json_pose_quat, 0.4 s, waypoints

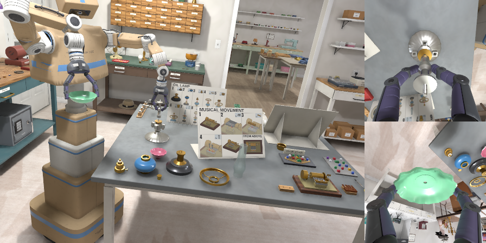R 425 -348 390, 38 -19 -90, 45 90 -1, 113, tips 0 -65 147, 0 65 147. L 484 212 201, -1 1 -100, -97 -25 1, 21, tips 0 19 145, 0 -19 146. Base. Camera 1321 -1200 766, -40 84 -36, 88 46 10
{"right": {"position": [0.425, -0.348, 0.390], "rotation": [0.212, 0.223, 0.950, -0.052], "gripper": 0.113, "thumb": [0.000, -0.065, 0.147], "index": [0.000, 0.065, 0.147]}, "left": {"position": [0.484, 0.212, 0.201], "rotation": [0.000, -0.789, 0.614, 0.009], "gripper": 0.021, "thumb": [0.000, 0.019, 0.145], "index": [0.000, -0.019, 0.146]}, "base": [0.000, 0.000, 0.000]}

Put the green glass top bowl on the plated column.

{"right": {"gripper": 0.098, "thumb": [0.000, -0.053, 0.149], "index": [0.000, 0.048, 0.150]}, "left": {"position": [0.484, 0.210, 0.198], "rotation": [0.002, -0.789, 0.614, 0.008], "gripper": 0.006, "thumb": [0.000, -0.007, 0.132], "index": [0.000, 0.019, 0.125]}}
